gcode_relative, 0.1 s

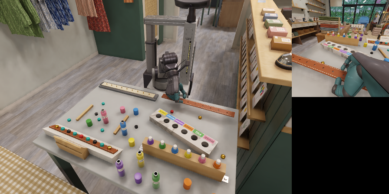R 560 245 36, 7 57 -82, 99 -14 -1, 8, tips 18 27 104, 18 67 105, 7 33 70, -8 28 65, -17 31 57. Base. Camera 1221 309 581, -73 -29 -62, -34 94 -5

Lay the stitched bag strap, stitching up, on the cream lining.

G91 G1 X0.3 Y-1.4 Z5.0 A0.0 B0.0 C0.0 S0.0
